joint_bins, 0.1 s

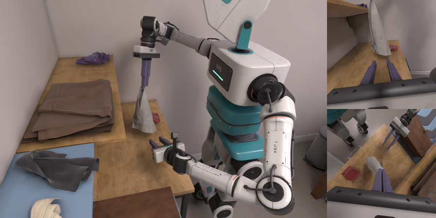R joints 103 43 -77 107 -75 92 -62, 445 -125 1131, 13 24 -96, 76 60 25, 2. L joints 40 56 -71 109 -56 25 -75, 417 32 909, 20 -91 -36, -98 -22 0, 38. Torso joints 402. Base. Camera 546 756 1575, -18 -81 -55, -98 20 3

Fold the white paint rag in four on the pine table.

127 129 129 129 127 128 118 0 133 127 125 127 125 128 134 76 128 128 128 128
